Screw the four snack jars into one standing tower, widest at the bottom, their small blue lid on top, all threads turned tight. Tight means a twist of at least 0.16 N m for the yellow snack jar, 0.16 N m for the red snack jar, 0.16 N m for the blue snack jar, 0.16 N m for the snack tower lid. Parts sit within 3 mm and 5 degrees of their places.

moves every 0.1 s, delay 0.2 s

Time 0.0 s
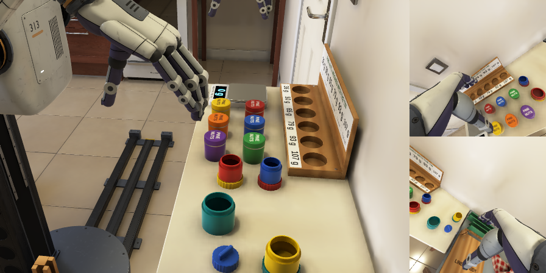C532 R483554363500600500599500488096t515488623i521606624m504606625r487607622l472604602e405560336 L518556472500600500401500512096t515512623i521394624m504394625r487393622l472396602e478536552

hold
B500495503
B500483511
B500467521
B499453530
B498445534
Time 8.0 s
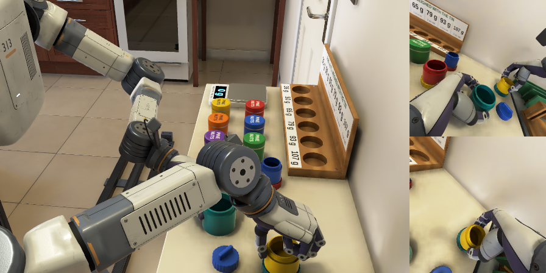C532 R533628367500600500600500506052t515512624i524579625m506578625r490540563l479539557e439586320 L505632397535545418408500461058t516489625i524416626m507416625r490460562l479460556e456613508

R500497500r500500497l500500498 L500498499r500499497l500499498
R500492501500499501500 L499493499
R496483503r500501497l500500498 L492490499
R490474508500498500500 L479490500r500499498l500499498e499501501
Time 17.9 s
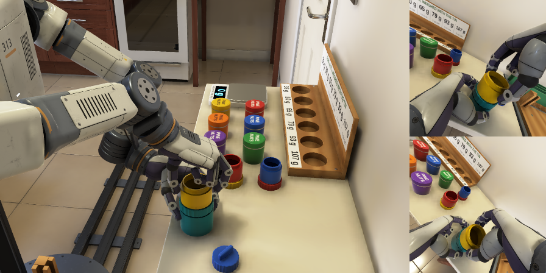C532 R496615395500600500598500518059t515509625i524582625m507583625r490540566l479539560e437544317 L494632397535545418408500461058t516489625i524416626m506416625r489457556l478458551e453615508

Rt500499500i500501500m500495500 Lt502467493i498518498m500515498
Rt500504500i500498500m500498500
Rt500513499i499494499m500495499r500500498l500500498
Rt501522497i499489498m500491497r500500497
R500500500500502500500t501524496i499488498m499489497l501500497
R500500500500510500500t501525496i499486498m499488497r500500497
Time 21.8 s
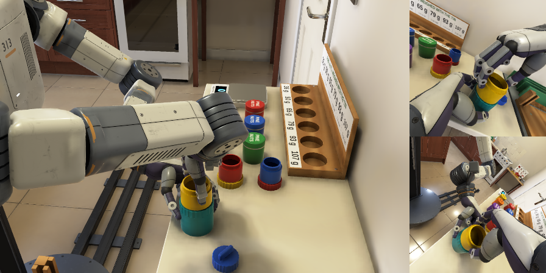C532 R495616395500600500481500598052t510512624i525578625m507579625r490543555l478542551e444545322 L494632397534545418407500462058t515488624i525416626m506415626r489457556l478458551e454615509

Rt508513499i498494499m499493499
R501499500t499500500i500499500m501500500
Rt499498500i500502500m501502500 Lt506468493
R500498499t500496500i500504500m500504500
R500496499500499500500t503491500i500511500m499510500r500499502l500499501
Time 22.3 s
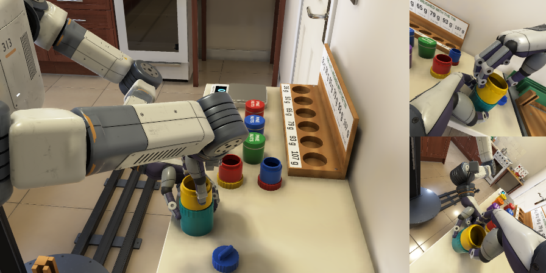C532 R495616395500600500482500598053t510511624i525579625m507580625r490543555l478542551e444545322 L494632397534545418407500462058t515489624i524416626m506416626r489457556l478458551e454615509

R500491500500495500500t505487500i499515500m499515499r500496504l501497503 Lt502467493m500515497
R502484504500485500500t504491500i499511500m499511499r500499505l500499504
R506477511500473500500t503497500m499505500r500499503l500499503
R513482525500461500500r500500506l501499506
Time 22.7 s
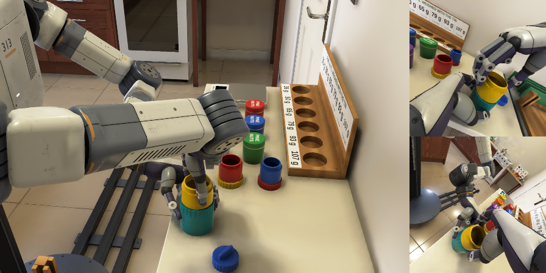C532 R495614395500600500481500598067t510505624i525586625m507587626r490543556l478541551e444545322 L494632397535546418408500461058t518489624i524416625m506416625r489457556l478458551e453615509

R522495542500451500500t501501500m500499500 Lt500467493
R528509554499446500500m500499500r500499505
R531514560499444500500t501500500r500500502
R529515556500447500500
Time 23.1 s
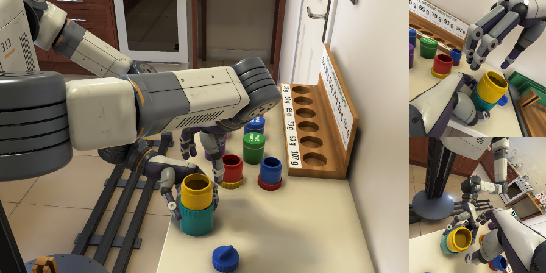C532 R500608403500600500437500578080t514499624i524594625m506595625r490540564l479539558e458544336 L494632397535546418408501461058t518489624i524416625m506416625r489457556l478458551e453615508

R524515547500452500500
R516515533500463500500
R509515518500475499500
R505511506500487499500
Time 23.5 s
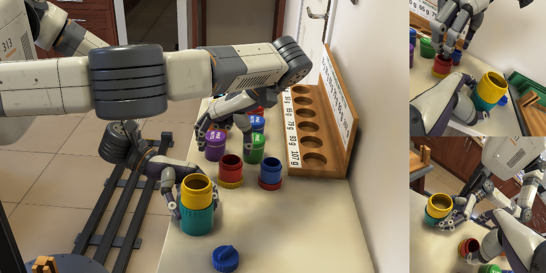C532 R511613425499600501402499518080t515500624i524594625m506594625r490540566l479539559e475552375 L494632397535545418408500461058t517489624i524416625m506416625r489457556l478458551e453615508

R503506500499494499500
R501502500
hold
R500500500
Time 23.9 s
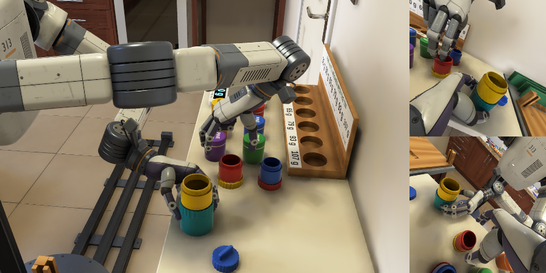C532 R513617430499600500400499494080t515500624i524594625m506594625r490540566l479539559e476556387 L494632397535546418408500461058t517489624i524416625m506416625r489457556l478458551e453615508

Lt500467493
hold
Rt500506500i500495500m500495500
R501503500
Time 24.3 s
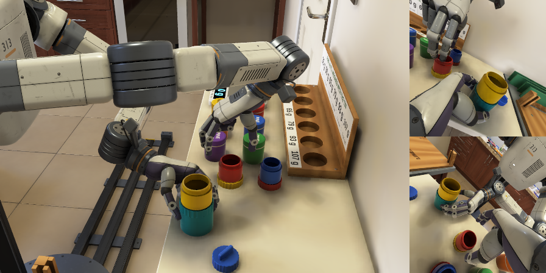C532 R513617430500600500400500493080t515500624i524594625m506594625r490540566l479539559e476556388 L494632397535545418408500461058t517489624i524416625m506416625r489457556l478458551e453615508

R501507500t500506500i500495500m500495500
R501514500t500506500i500495500m500495500
R500519500t500505500i500495500m500495500
R500520500501500500500t500505500i500495500m500495500
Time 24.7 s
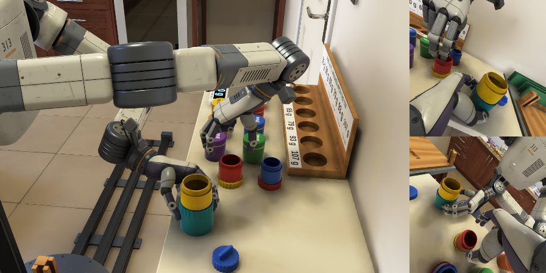C532 R513618430500600500400500493070t515505624i524590625m506590625r490540566l479539559e476556388 L494632397535545418408500461058t516489624i524416625m506416625r489457556l478458551e453615508

R500518500t500505500i500495500m500495500
R500514499t500505500i500495500m500495500
R501509500t500504500i500495500m500495500
R501504500t500504500i500495500m500495500
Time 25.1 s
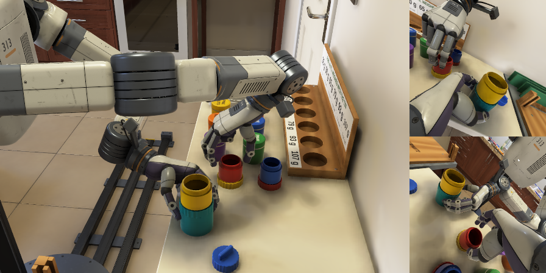C532 R513625430500600500400500493059t515510624i524584625m506584625r490540566l479539559e477560388 L494632397535545418408500461058t516489624i524416625m506416625r489457556l478458551e453615508

R500502500t500504500i500495500m500495500
Rt500499500i500495500m501500500
Rt500504500i500499500m500499500
Rt501513499i499496500m500495499r500500498l500501498
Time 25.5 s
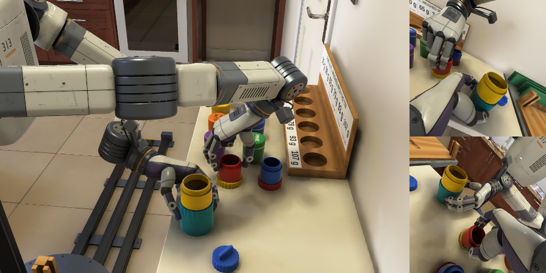C532 R513628430500600500400500493049t515514624i524578625m506578625r490540566l479539559e477562388 L494632397535545418408500461058t516489624i524416625m506416625r489457556l478458551e453615508

Rt502521497i499493499m500491498r500500497l500500497
Rt502521496i499491498m500490497
Rt501521496i499489498m500488497r500500497l501500497
Rr500500497
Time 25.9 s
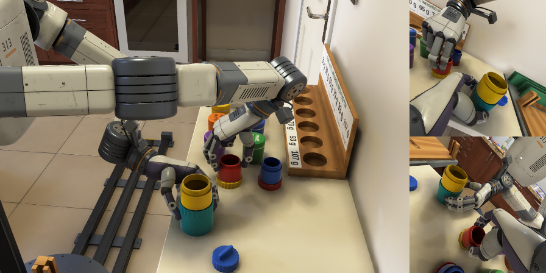C532 R513628430500600500400500493047t515516624i524578626m506578625r490540564l479539558e477562388 L494632397535545418408500461058t516489624i524416625m506416625r489457556l478458551e453615508

Rl501501498
Rr500500497l500500498
R500497500500498500500
R500492500500494500500r500501497l500500498
R499481498500483500500e500484507
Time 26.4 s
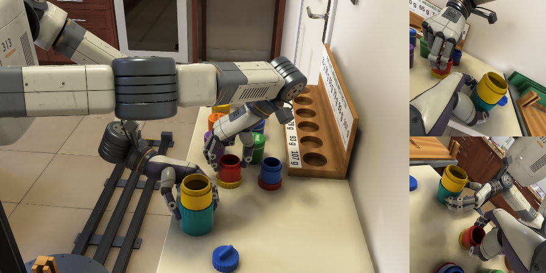C532 R513628430500600500400500493046t515516624i524577625m506578625r490540560l479540554e477562388 L494632397535545418408500461058t516489624i524416625m506416625r489457556l478458551e453615508

R497470495500471500500
R494461489500458500500r499501499l500501499
R491458482500449500500
R489459477499444500500
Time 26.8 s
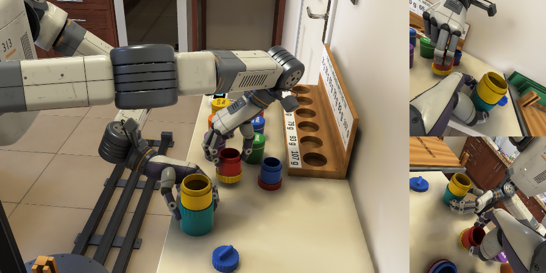C532 R513622429500600501404500473046t515516624i524576625m506578625r491541557l479540552e476556390 L494632397535545418408500461058t516489624i524416625m506416625r489457556l478458551e453615508

R488459476499442500500r500501499l500501499e486449473
R488461476500442500500e480444470
R487465476500442500500e478453462
R487473476500442501500e478469453
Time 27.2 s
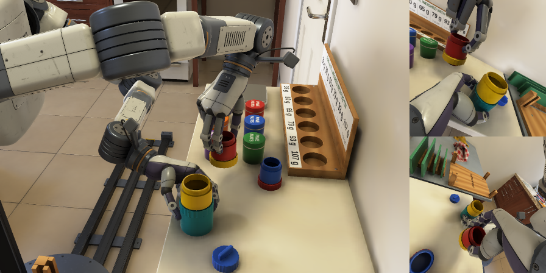C532 R509605421500600500446501416046t515516624i524576625m506578625r490542557l478541551e473539382 L494632397535545418408500461058t516489624i524416625m506416625r489457556l478458551e453615508

R487481476499442501500
R488489476499442500500 Li499518498
R487495476500442500500
R487500476500442500500e465504432
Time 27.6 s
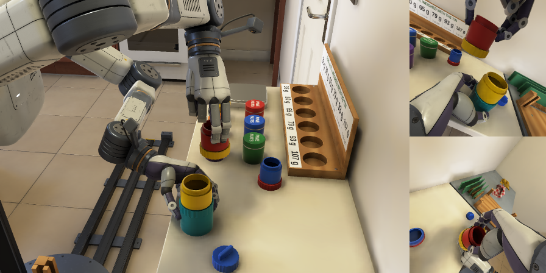C532 R504594411500600501522501403046t515516624i524576625m506578625r490542556l478541551e464525364 L494632397535545418408500461058t516489624i524416625m506416625r489457556l478458551e453615508

R487503476500442500500e459514429
R488506477499443500500e455524430
R489507479499444500500e453534435
R491507483500452500500e457532449
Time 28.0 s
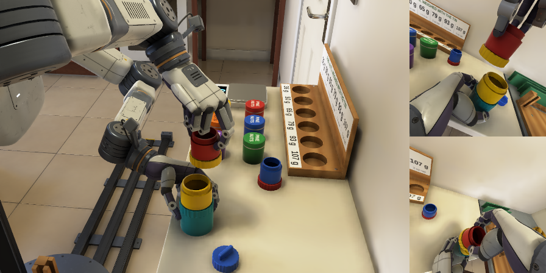C532 R500593403500600501580500440046t515516624i524576625m506578625r490542556l478541551e451525338 L494632397535546418408500461058t516489624i524416625m506416625r489457556l478458551e453615508

R495507489500465500500e469524467
R498506495500479500500e483514483
R500504500500491500500
hold
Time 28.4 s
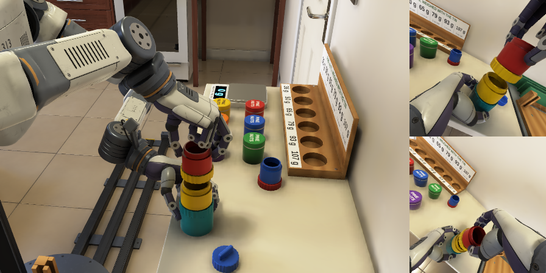C532 R496595396500600500600500505046t515516624i524576625m506578625r490542556l478541551e435537318 L494632397535546418408500461058t516489624i524416625m506416625r489457556l478458551e453615508

hold
hold
R500504500
R499508501
R499511501
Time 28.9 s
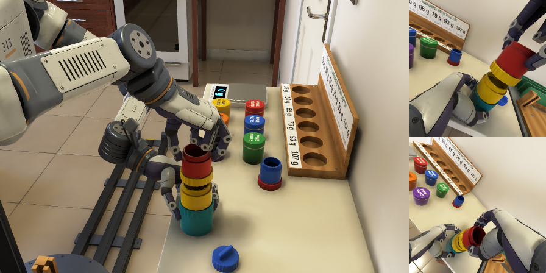C532 R495597395500600500598500518046t515516624i524576625m506578625r490542556l478541551e433538316 L494632397535546418408500461058t516489624i524416625m506416625r489457556l478458551e453615508

R499511501
R500509501
R500508500500501500500
R501505500500510500500
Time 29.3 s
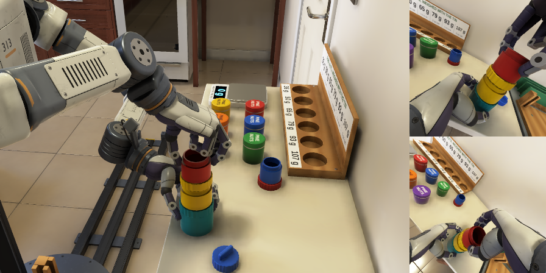C532 R495600396500600500598500517046t515516624i524576625m506578625r490542556l478541551e434540316 L494632397535546418408500461058t516489624i524416625m506416625r489457556l478458551e453615508

R500502500500522501500
R501503500500539501500e528482527
R502503499500553501500
R502502499499560500500
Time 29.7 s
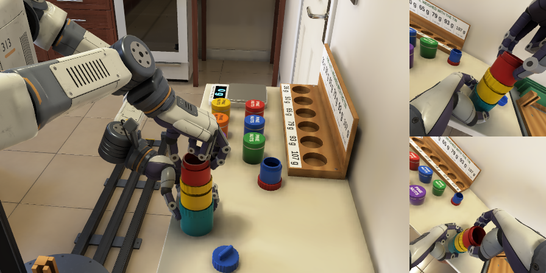C532 R495602396500600500600500505046t515516624i524576625m507578625r490542556l478541551e437539319 L494632397535546418408500461058t516489624i524416625m506416625r489457556l478458551e453615508

R502502499499561500500e540485551
R501503498499562501500
R501503498499563501500e528488548
R501502498499562501500e521489543
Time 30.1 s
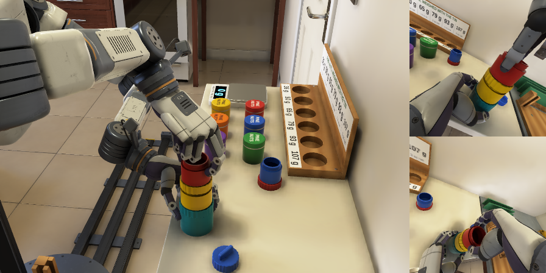C532 R496602396500600501577500436046t515516624i524576625m507578625r490542556l478541551e452532335 L494632397535545418408500461058t516489624i524416625m506416625r489457556l478458551e453615508

R500502498499562501500e515488539
R500502498500563501500e512493531
R500502498500562500500
R499502498500563500500
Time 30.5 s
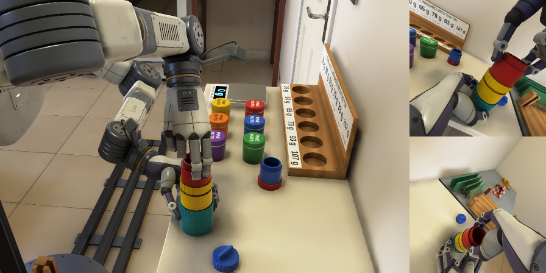C532 R496602395500600500504500400046t515516624i524576625m507578625r490542556l478541551e460527351 L494632397535545418408500461058t516489624i524416625m506416625r489457556l478458551e454616508

R499502498500562501500e506511501
R499502499500562501500
R499502499500561501500
R499502499500562501500
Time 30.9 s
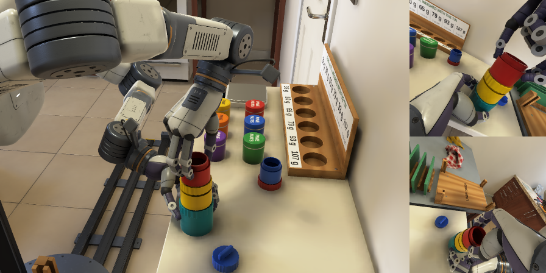C532 R496602395501600500437501423046t515516624i524576625m507578625r490542556l478541551e463529356 L494632397535546418408500461058t516489624i524416625m506416625r489457556l478458551e453615508

R499502499500563501500
R499502500500562500500
R499502500500562500500e476512455
R499502500501562500500t503521496m499489498r500501500
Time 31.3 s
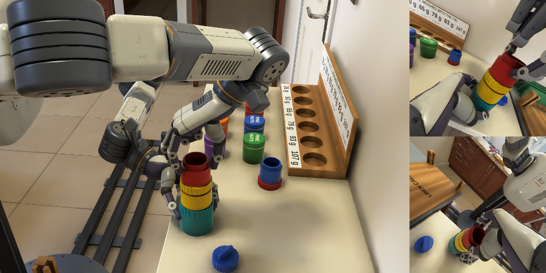C532 R495602394500600500400500505046t514516624i524576625m507578625r490542556l478541551e461533348 L494632397535546418408500461058t516489624i524416625m506416625r489457556l478458551e453615508

R499502500501563500500e465512452
R499502500501562500500e461511455
R500502501501560500500e460514458
R500502501501549500500e466512468
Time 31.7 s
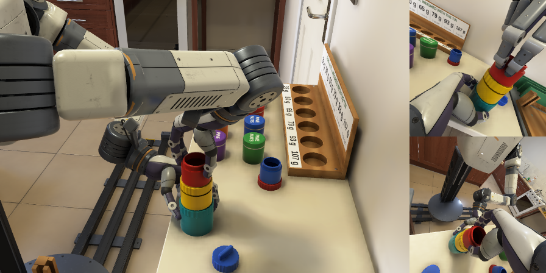C532 R495602394500600500428500570046t515516624i524576625m506578625r490543556l478541551e451536331 L494632397535546418408500461058t516489624i524416625m506416625r489457556l478458551e453615508

R500501501501536500500
R500501500501520500500
hold
R501501500500502500500
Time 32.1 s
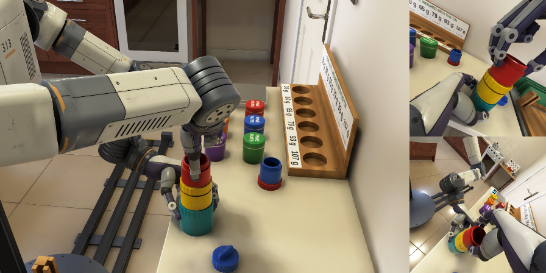C532 R494602395500600500497500600046t515516624i524576625m506578625r490543556l478541551e438540319 L494632397535546418408500461058t516489624i524416625m506416625r489457556l478458551e454616508

hold
hold
Rt501511498i499495499m500495499
Rt499500500i500499500m500500501
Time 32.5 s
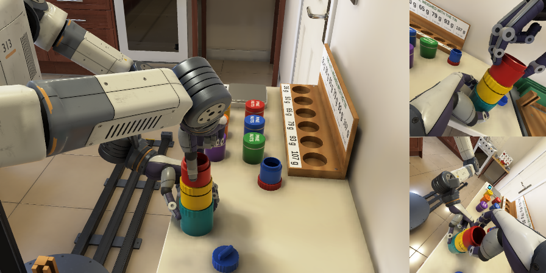C532 R494602395500600501505499600046t515516624i524576625m506578625r490543556l478541551e436539318 L494632397535546418408500461058t516489624i524416625m506416625r489457556l478458551e454616508

R500500499t500498500i500502500m500502500
R500500499500498500500t500496500i500504500m500504500
R500500500500490500500t500491500i500510500m500509499r500499502l500499501
R501500500500478500500t500492500i500510500m500509500r500500504l501498505
R501500500500461500500t500495500i500506500m500505500r500499504l500499504
R501500500500448500500l500499503
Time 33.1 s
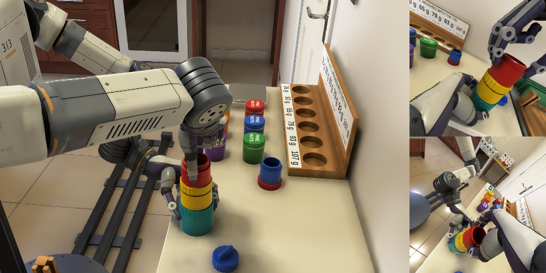C532 R494602395500600501500499600056t515511624i524581625m506583625r490543557l478541551e437540318 L494632397535546418408500461058t516489624i524416625m506416625r489457556l478458551e454616508

R501500501500441500500r500497504l500500502
R501499501500439500500r500498505e539498541
R501499500499439500500
R501499500499438500500l500500502
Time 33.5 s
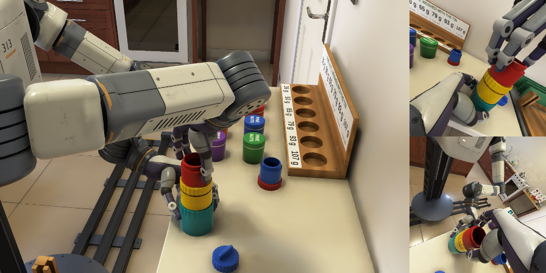C532 R495602395500600501441500581066t515506624i524587625m506588625r490541561l478539555e449542328 L494632397535546418408500461058t516489624i524416625m506416625r489457556l478458551e453616508

R501500500499438500500r500500501
R501500500499438500500r500500501e518489536
R501500499499438500500l501500502e511476535
R501499499499439500500e504472528
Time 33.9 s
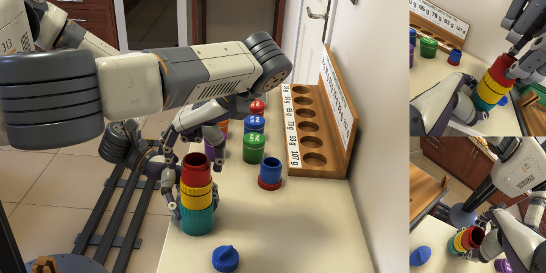C532 R495602395500600501402500522066t515506624i524587625m506588625r490540565l478540557e461542343 L494632397535545418408500461058t516489624i524416625m506416625r489457556l478458551e453615508

R501499499499438499500e499472521
R500500499500439499500e495475512
R500500499500439500500
R500500500500440500500 Lt502467494m500515498
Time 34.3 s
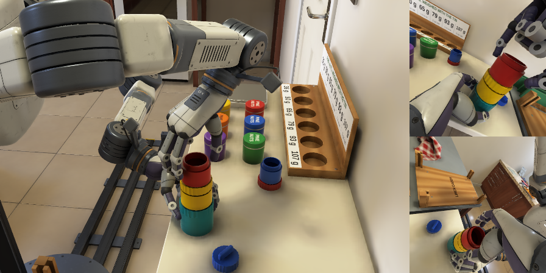C532 R495602395500600501419500442066t515506624i524587625m506588625r490540566l479539559e464532354 L494632397535545418408500461058t516489624i524416625m506416625r489457556l478458551e453615508

R501500500500439500500e487490485
R501500500500439500500
R501500500500439500500
R501500500500439500500
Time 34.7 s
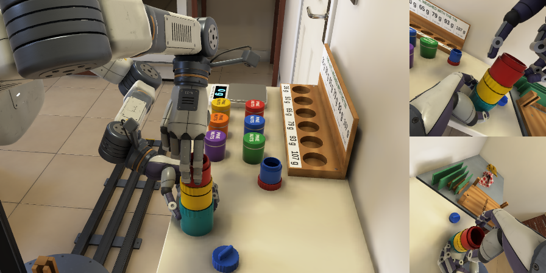C532 R495602395500600501488501401066t515506624i524587625m506588625r490540566l479539559e460527352 L494632397535545418408500461058t516489624i524416625m506416626r489457556l478458551e453615508

R501500500500440500500
R500500500500440500500
R500500500501438499500
R500500500501440499500
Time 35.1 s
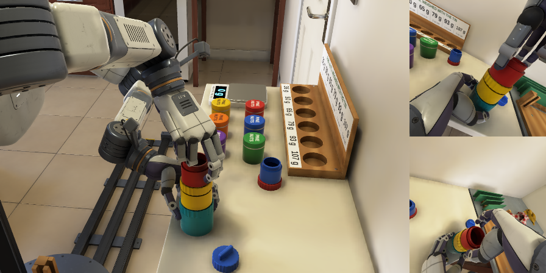C532 R496602395499600500572501431066t515506624i524587625m506588625r490540566l479539559e451527338 L494632397535546418408500461058t516489625i524416625m506416626r489457556l478458551e453615508

R500500499501452499500
R501500500500466499500e476514477
R501500500500481500500
hold
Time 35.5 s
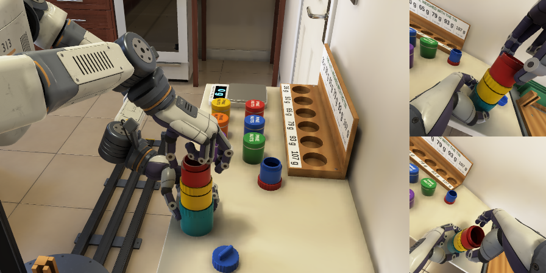C532 R495602395500600500600500502066t515506624i524587625m506588625r490540566l479539559e437536320 L494632397535546418408500461058t516489625i524416625m506416626r489457556l478458551e453615508

hold
hold
R501501500t500506500i500495500m501495500
R501502500
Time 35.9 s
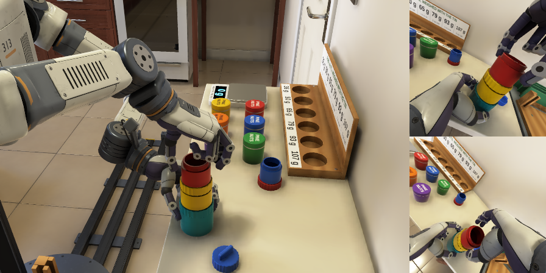C532 R495602395500600500598500518066t515506624i524587625m506588625r490540566l479539559e434538317 L494632397535546418408500461058t516489625i524416625m506416626r489457556l478458551e453615508

Ri500495500m500495500
R500502499t500504500i500495500m500495500
Rt500504500i500495500m500495500
Rt500504500i500495500m500495500
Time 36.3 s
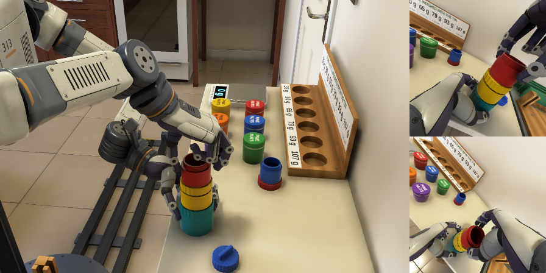C532 R496602395500600500598500518057t515511624i524583625m507583625r490540566l479539559e434538317 L494632397535546418408500461058t516489625i524416625m506416626r489457556l478458551e453615508

Rt500499500i500495500m500495500
Ri500500501m500495500
Rt500505500i500498500m500498500
Rt500515498i499495499m500496498r500500498l500500498
Rt501524496i499490498m500492497r500500497
